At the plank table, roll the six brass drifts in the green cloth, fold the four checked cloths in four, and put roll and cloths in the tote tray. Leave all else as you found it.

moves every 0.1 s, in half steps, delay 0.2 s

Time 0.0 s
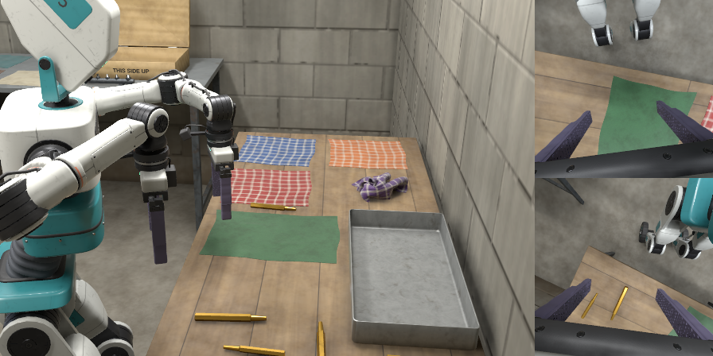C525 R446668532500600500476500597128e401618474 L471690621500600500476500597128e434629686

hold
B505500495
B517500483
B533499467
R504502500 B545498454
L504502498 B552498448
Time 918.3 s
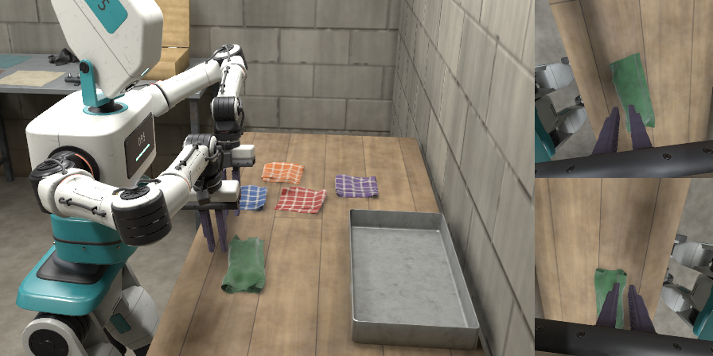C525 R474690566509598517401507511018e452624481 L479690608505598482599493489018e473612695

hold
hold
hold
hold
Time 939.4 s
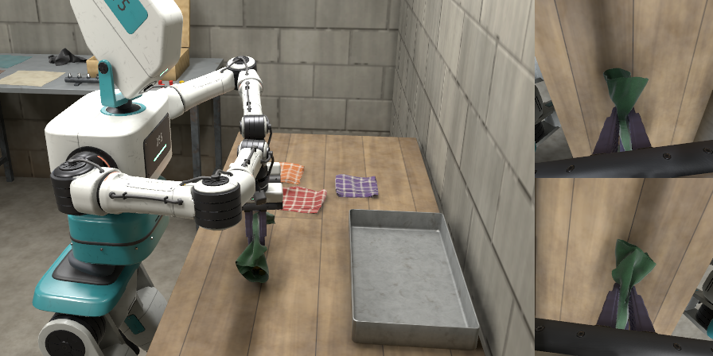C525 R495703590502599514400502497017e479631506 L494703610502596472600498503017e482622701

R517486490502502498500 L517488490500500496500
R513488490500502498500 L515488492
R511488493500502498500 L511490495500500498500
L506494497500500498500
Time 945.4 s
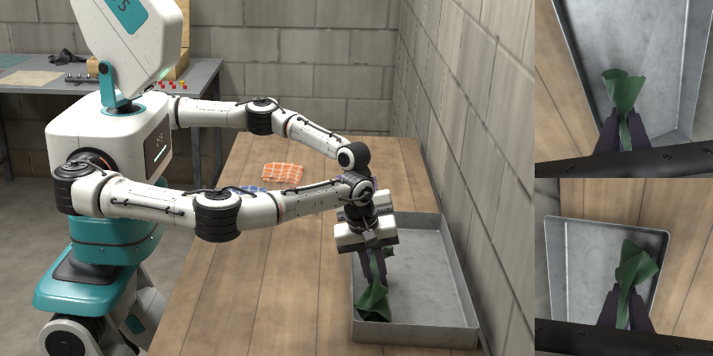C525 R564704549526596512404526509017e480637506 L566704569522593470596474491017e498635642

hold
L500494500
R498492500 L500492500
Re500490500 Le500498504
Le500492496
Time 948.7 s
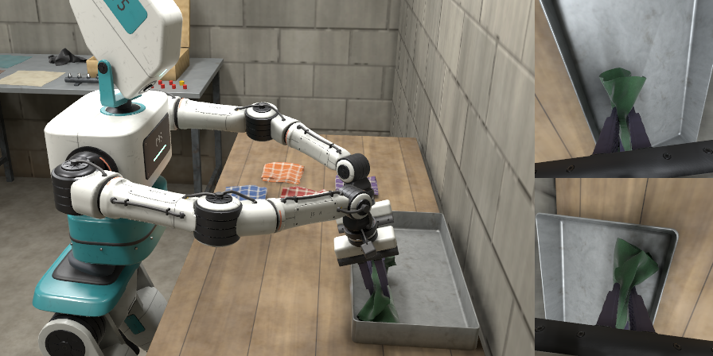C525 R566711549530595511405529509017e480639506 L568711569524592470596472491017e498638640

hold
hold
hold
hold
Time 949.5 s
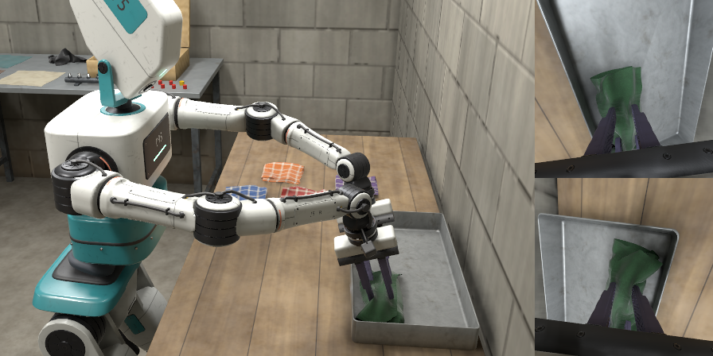C525 R566711549530595511405529509032e480639506 L568710568525592470595471491032e498638641

L500502500
hold
hold
R510496501500500498534 L508496499500500498534
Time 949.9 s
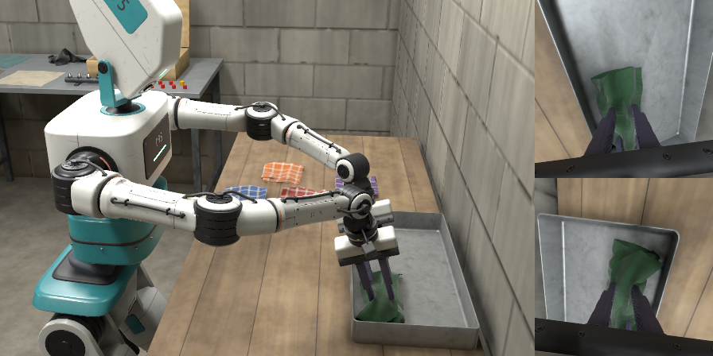C525 R566711549530595511405529509032e480639506 L568711569525592470595471491032e498638641

R518492500499500494500 L518492498499500494500
R520492498499500492500 L520492498499500492500
R518492496499500494500 L518492498499500494500
R512494499 L512496499500500496500
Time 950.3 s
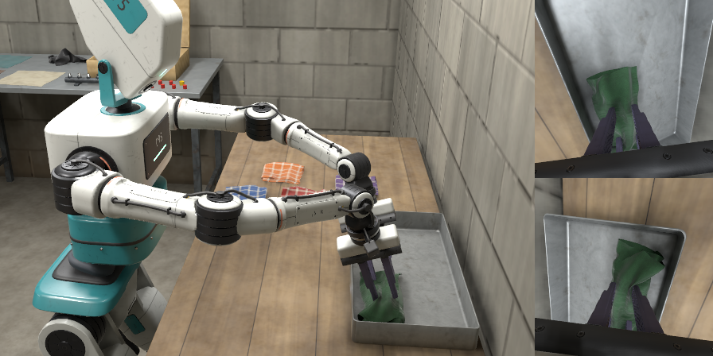C525 R568710549532594511405531509032e480639507 L570710568527591470595469491032e498638640

R504498502500500498500
L502500502
hold
hold
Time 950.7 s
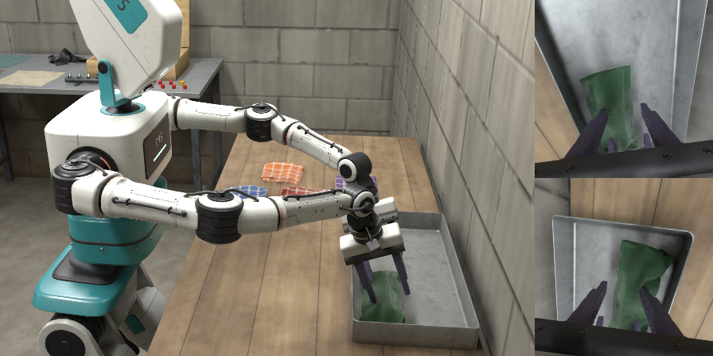C525 R571709548535593510406534508066e480639508 L573709568530590469594466491066e497638639

hold
R500506500 L500506500
R500512500 L500510500
L500508500
hold
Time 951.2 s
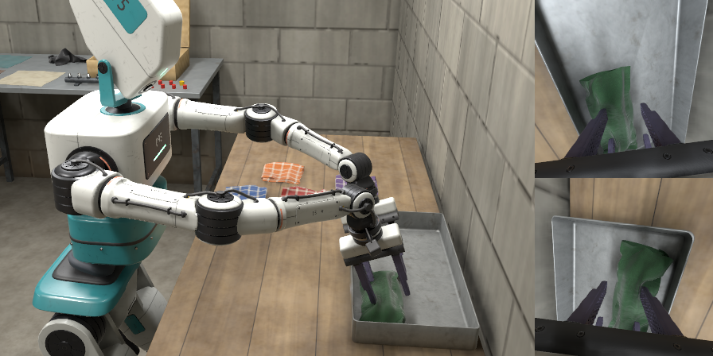C525 R571710548535593510407534509066e480639508 L573709568530590469594466491066e497639639

hold
hold
R500504500 L500506500
R500508500 L500508500
hold
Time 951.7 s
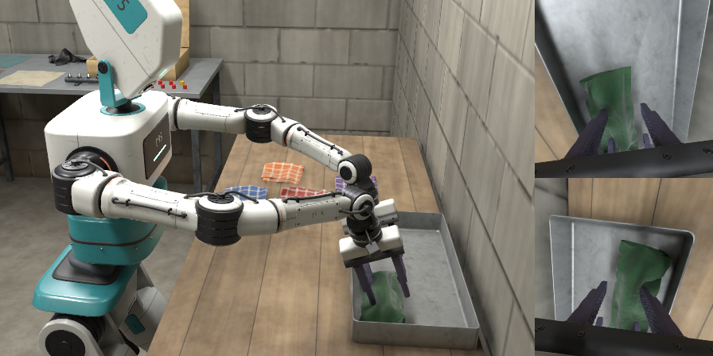C525 R571711548535593510406534509066e480640508 L573710568530590469594466491066e497639639

hold
hold
R500504500 L500504500
R500506500 L500506500
hold
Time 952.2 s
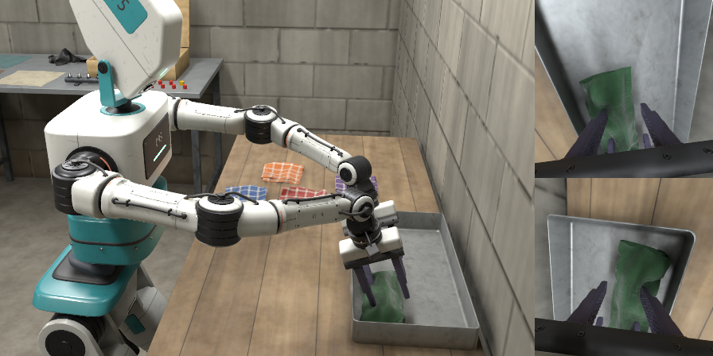C525 R571712548535593510406534509066e480640508 L573711568530590469594466491066e497640639

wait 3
R500504500 L500504500
R502506500 L500506500
R502506500 L500506500
hold
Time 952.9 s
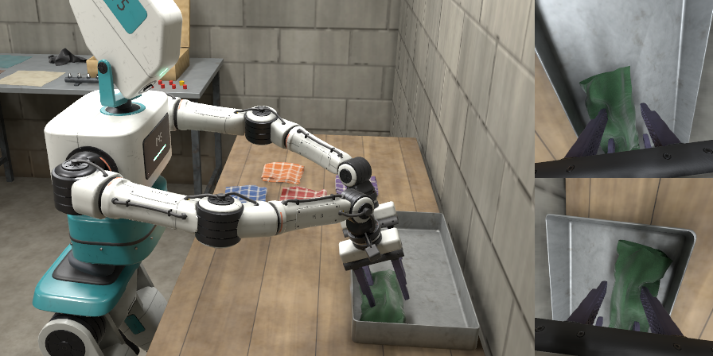C525 R571712548535593510406534509066e480641508 L573712568530590469594466491066e497640639

hold
hold
hold
R506504499500500498500 L506504499500500498500
R512504499500500496500 L512502499500500496500
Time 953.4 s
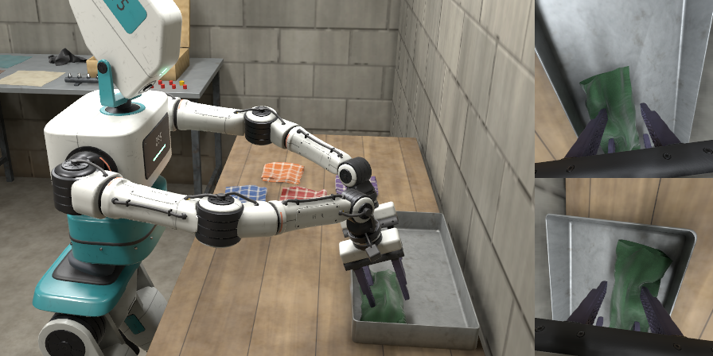C525 R571712548535593510406534508066e480641508 L573712568530590469594466491066e497640639

R514504498501500494500 L514502498499500494500
R514502498501500494500 L514502498499500494500
R510504499500500496500 L510502499
hold
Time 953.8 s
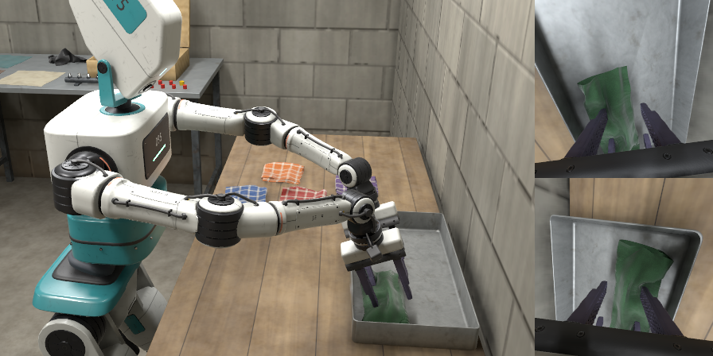C525 R573712548538592511407537509066e480641509 L574712568532589469593463491066e497641638

R504506500500500498500
hold
R502506500
L504504500500500498500
R508506499500500496500 L510502499500500496500
R514504498499500494500 L514502498501500494500
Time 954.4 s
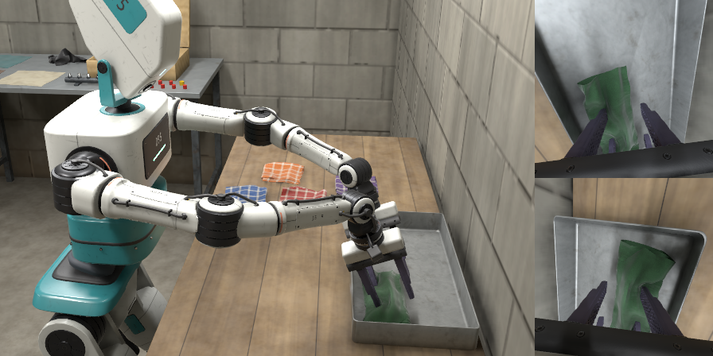C525 R573712548539592510408538508066e480641509 L575712568533589469592462491066e497641638

R516504498499500494500 L516502498499500494500
R514506498501500494500 L514502498499500494500
R510506501
R506506499500500498500 L506504499
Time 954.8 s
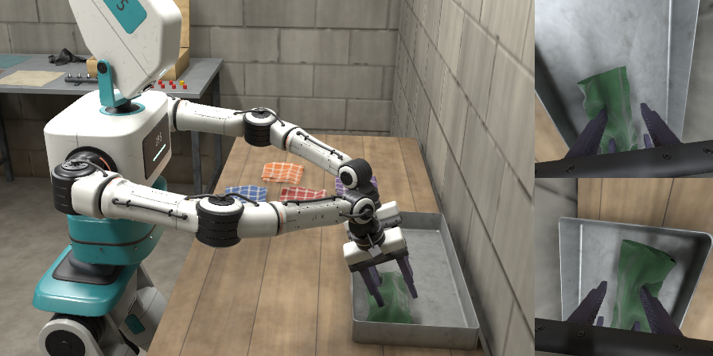C525 R576711548542590510409541508066e480641509 L577711568536588469591459491066e497641637

hold
hold
hold
R508506501500500496500 L508504499500498496500
R512506501499500494500 L514502500499498494500
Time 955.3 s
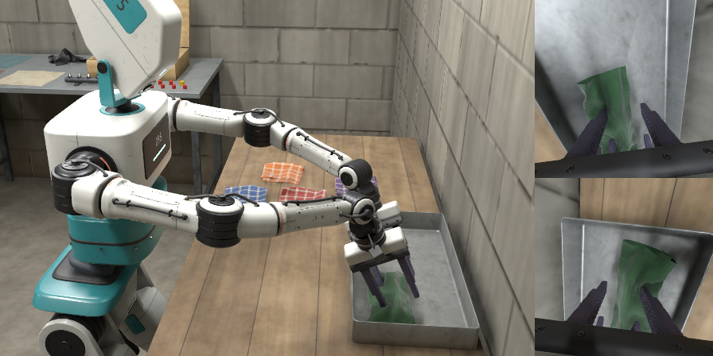C525 R576711548542590510410542508066e480642509 L578711567537587469590458491066e497641637

R514506500499500494500 L516502500499500494500
R516504498499500494500 L514502498499500494500
R512506499 L510502499
hold
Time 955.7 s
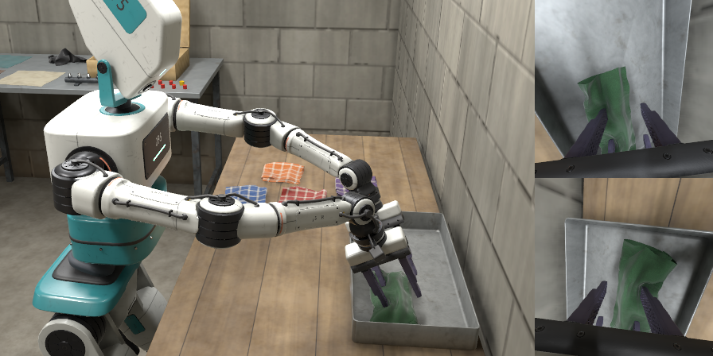C525 R578711548545589509411544508066e481642509 L580711567540586469589455492066e497641637

hold
hold
R500486500 L500484500500500502480
R496464500502500502500 L496462502500500504500
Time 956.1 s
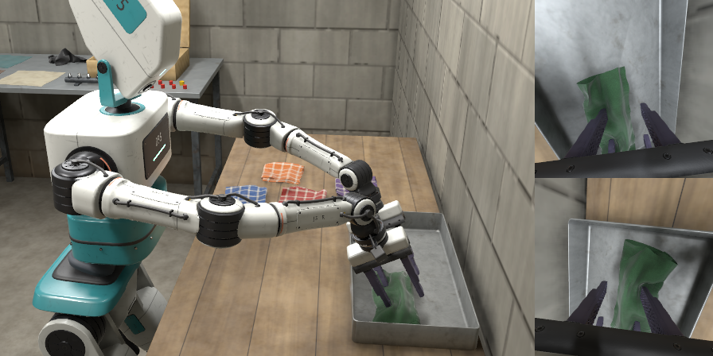C525 R579711547546588509411545508066e481642510 L581711567541585469588454492066e497642637

R480440500503500506500 L480440514501500508500
R458428501501498512500e491452477 L459428529501500512500e507436558
R441430499500500514500 L446430540500500514500
R434438500500500516500 L440440551502500516500
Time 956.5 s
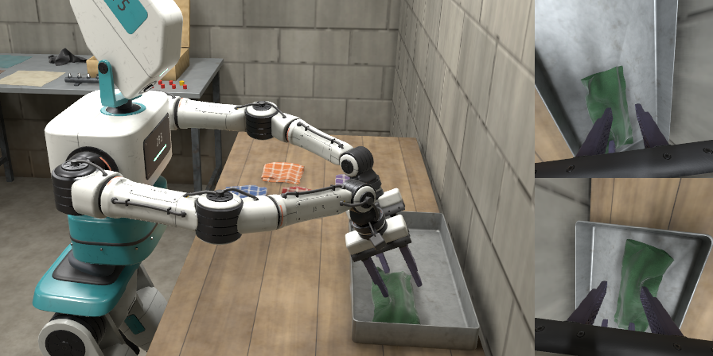C525 R577704547544589510410543509066e480638507 L579704569538587469590457492045e498637640

R429450498502500516500 L443454565504502516500
R429464496502500514500 L451466578506502515500
R433478496501500512500 L460484589506504515500
R439486495501500510500e478484466 L469500596508504513500e486486572
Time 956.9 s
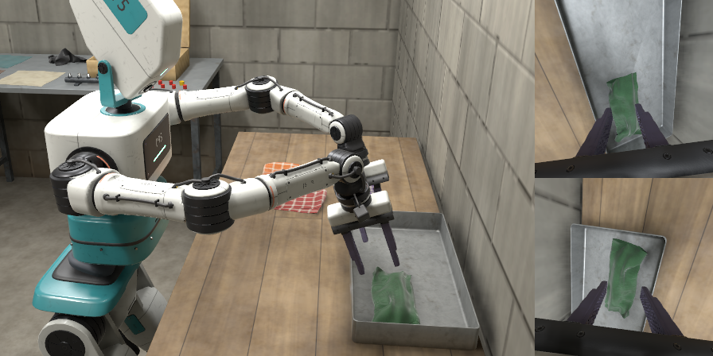C525 R561689547533594511406532509066e476629500 L566689582528591471594468491046e498625657

R441494495501500508500 L475508600509504511500
R441496495501500508500 L477508599509504509500
R441498495501500508500 L477508597509504509500
R441498495501500508500 L477506597509502509500e480498555
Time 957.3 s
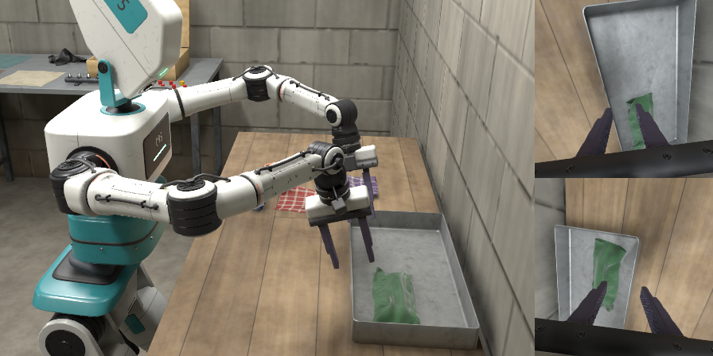C525 R549686546528595511404527509066e471626492 L560689601521595475596475487046e495622673

R441496493501500508500 L475506598509502511500e476496553
R439496493501500508500 L475508600509504511500e474496551
R439496495501498508500 L477508599509504509500
R441496495501500508500 L477508599509504509500
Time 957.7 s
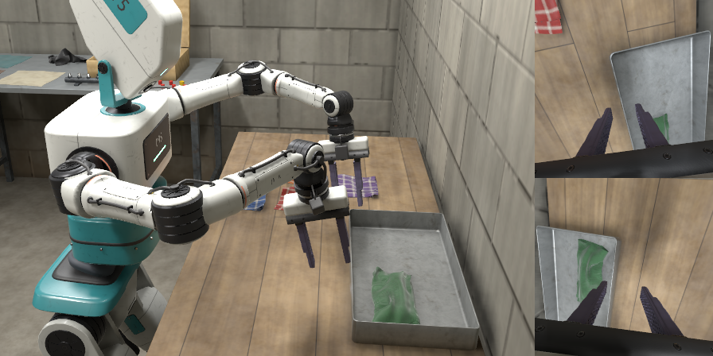C525 R534685545523597512403522509066e466626485 L554690625513597481597484483046e491622687

R441496495501500508500e475490477 L477508597509504509500
R443496495501500508500 L477508595511502509500
R441498495501500508500 L477506597511502509500
R441498495499500508500 L477510599509504509500e476504533
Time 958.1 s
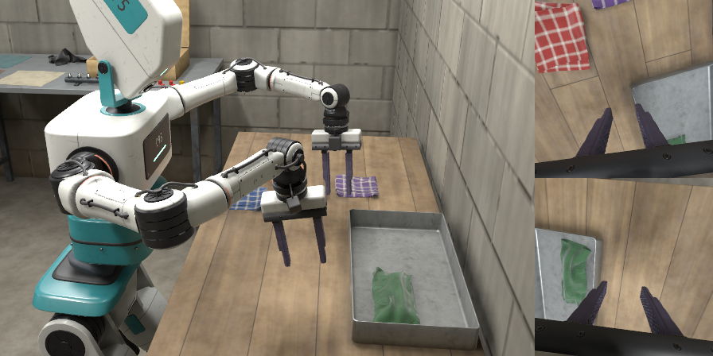C525 R521684544518598513402517509066e460625479 L549692647506599488597491479046e484623698

R441496495499500508500 L477518597509504509500e475506531
R441496495501500508500 L476528591509502509500e473506529
R441500495 L477542583509502507500
R443500495501498506500 L478548575509504505500
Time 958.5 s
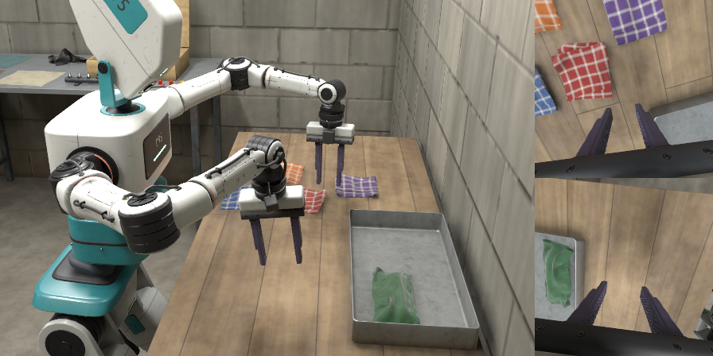C525 R508683542513598512401511510066e455624475 L544695669499600494597499477046e478624706

R451500496 L481546563506502503500
R461500496500500504500 L486540550504502502500
R470500497 L488530536504502502500
R478500499 L491522527
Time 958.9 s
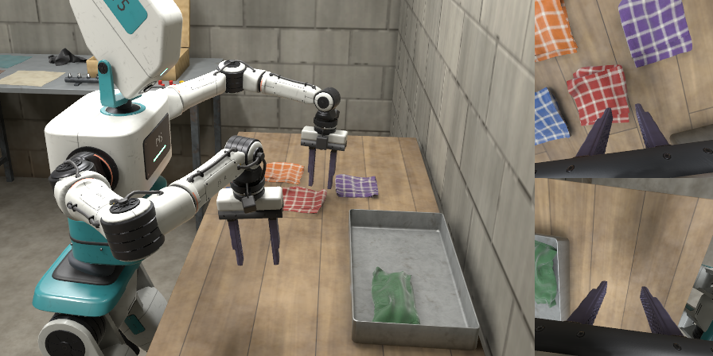C525 R497683542510599513401509509066e449625470 L540704683496600499597504475046e474627711

R490500499500500502500 L496512515
hold
hold
hold
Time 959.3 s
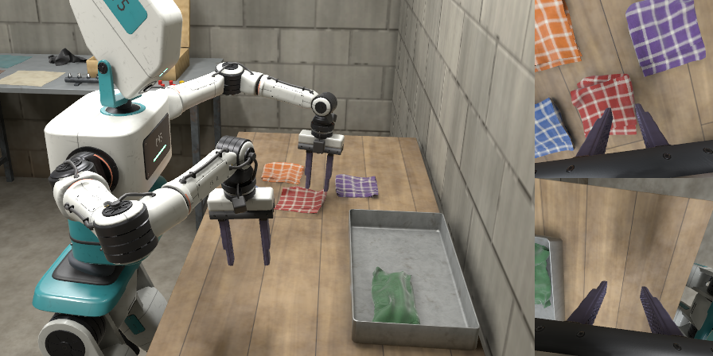C525 R492683541509599513401507509066e447625469 L538709689495600501597505475046e472630713

hold
hold
L500514500
L500528500
L500534500
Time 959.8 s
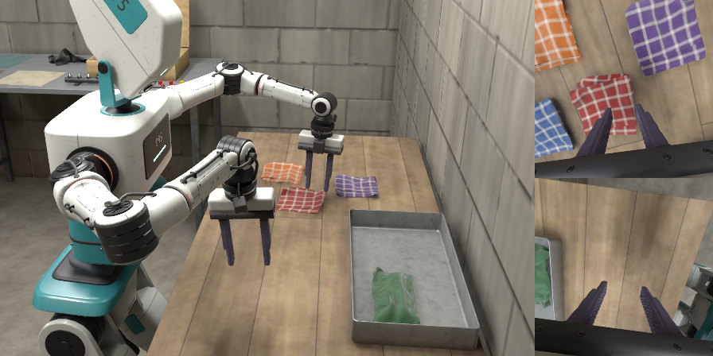C525 R492683541508599513401507509066e447625469 L538709689495600501597505475046e472630713

L502534500
L500532500
L500526502
L500520502
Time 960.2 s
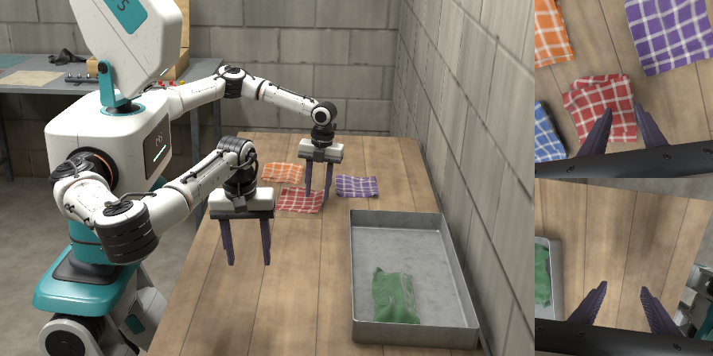C525 R492683541508599513401507509066e447625469 L538717689495600501597505474046e473632713

L500514500e507500495
hold
hold
hold
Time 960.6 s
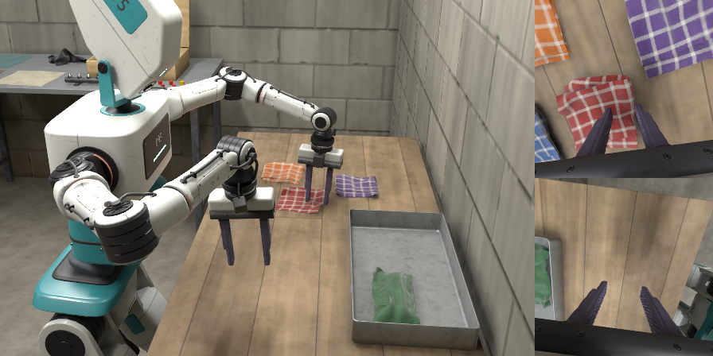C525 R492683541508599513401507509066e447625469 L538720689495600501597505475046e473633712

hold
L500504500500500500497
R500500500
hold
L500504500500500502508
L498504500500500502497
hold
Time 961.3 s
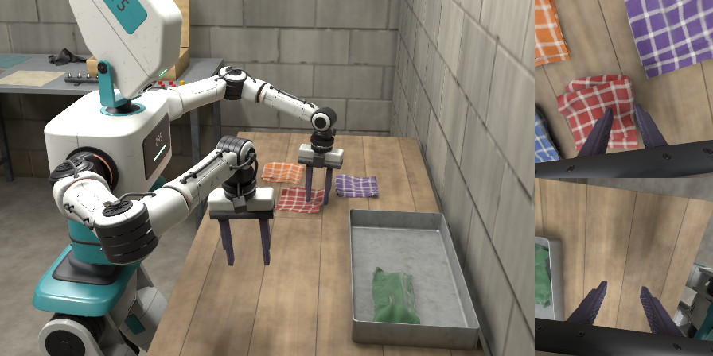C525 R492683541508599513401507509066e447625469 L538720689495600501597505475043e473633712

hold
L498504500500500500508
L498504500500500500497
hold
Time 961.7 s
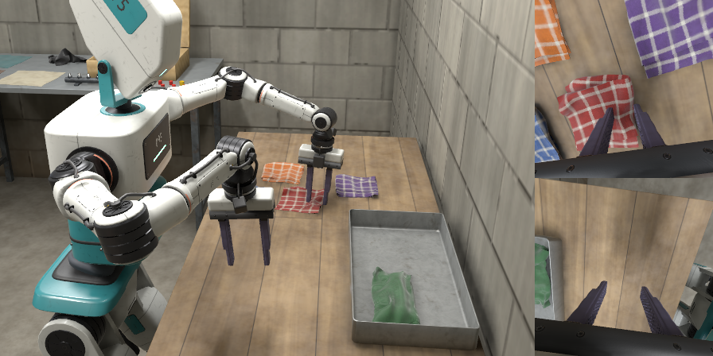C525 R492683541508599513401507509066e447625469 L538720689495600501597505475040e473633712

hold
hold
hold
hold
L500504500500500502508
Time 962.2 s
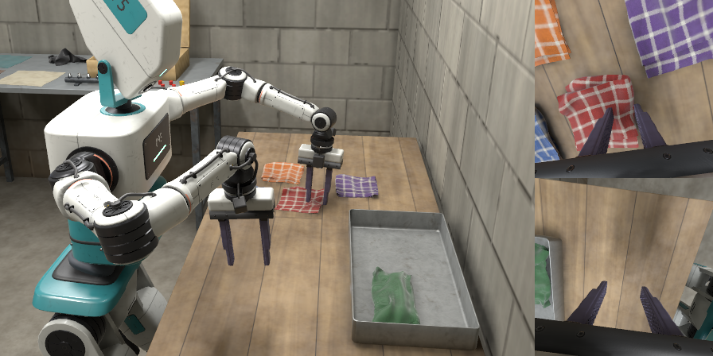C525 R492683541508599513401507509066e447625469 L538720689495600501597505475041e473633712

L500504500500500500497
hold
hold
hold
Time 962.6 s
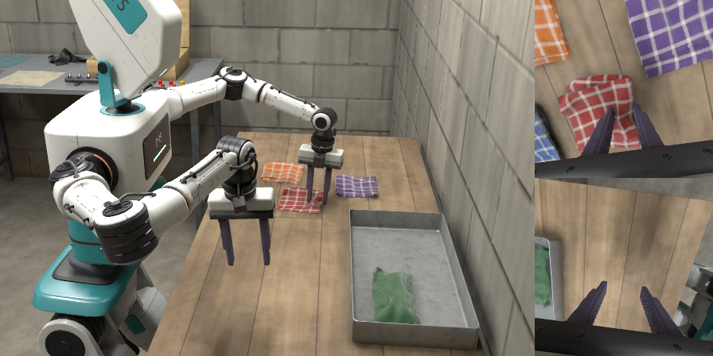C525 R492683541508599513401507509066e447625469 L538720689495600501597505475039e473633712

L500504500500500502497
hold
L500504500500502500497
hold
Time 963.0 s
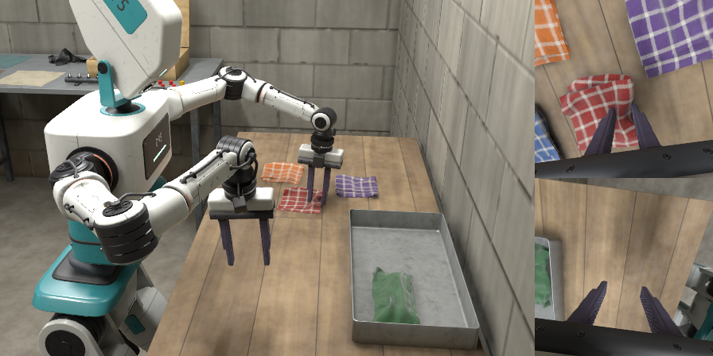C525 R492683541508599513401507509066e447625469 L538720689495600501597505475032e474633712

L500504500500500500497
hold
L500504500500500500497
hold
